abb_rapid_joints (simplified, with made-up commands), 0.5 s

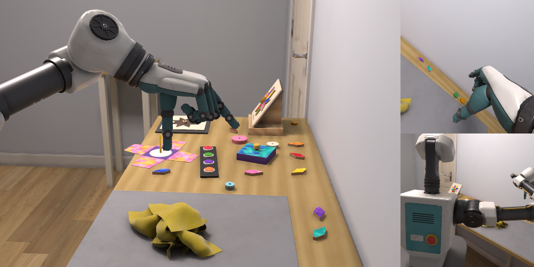R joints 21 95 109 58 -67 51, 504 -555 309, 24 -16 -96, 85 -44 29, 72, tips 15 -12 123, 16 105 124, 6 44 75, -10 40 66, -21 39 60. Torso joints 246. Base. Camera 123 -1179 568, 49 81 -33, 85 -52 -1
MoveAbsJ [21.3,95.0,109.5,57.7,-66.7,51.2], v10, fine, tool0;
g_MoveTo 71.8;
Set_thumb [15.1,-12.3,123.0];
Set_index [15.5,105.5,123.8];
Set_middle [5.8,43.5,74.8];
Set_ring [-9.9,39.9,66.3];
Set_little [-21.1,39.0,59.9];
Set_torso [245.9];
Set_base [0.0,0.0,0.0];

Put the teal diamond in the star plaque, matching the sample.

MoveAbsJ [29.1,75.5,102.5,44.3,-83.2,46.8], v200, fine, tool0;
Set_thumb [14.9,-12.0,123.1];
Set_index [15.7,105.6,124.2];
Set_middle [5.8,43.5,74.6];
Set_ring [-9.9,40.2,66.2];
Set_little [-21.4,39.1,60.2];
